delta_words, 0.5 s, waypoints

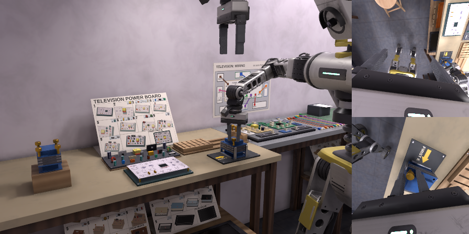R 253 386 1272, 0 100 0, -89 0 45, 28. L 152 -3 833, 0 100 0, -19 0 98, 110. Base. Camera 489, 0 22 98, 100 2 0

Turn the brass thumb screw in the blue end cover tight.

R right 0 ccw 69 L right 0 B500500500
